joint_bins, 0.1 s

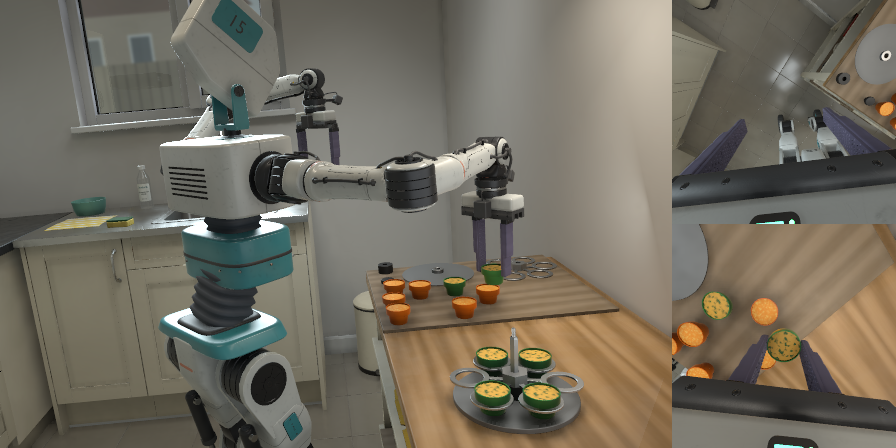R joints 71 90 -67 100 91 -93 12, 368 -520 972, 1 0 -100, -4 -100 0, 53. L joints 126 27 -99 91 -58 98 -116, 428 104 1166, 0 0 -100, 0 -100 0, 128. Torso joints 384. Base. Camera -697 -1199 1373, 65 73 -22, 73 -68 -8

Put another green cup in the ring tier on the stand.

126 139 127 127 131 132 115 100 128 128 128 128 128 128 128 255 128 128 128 128
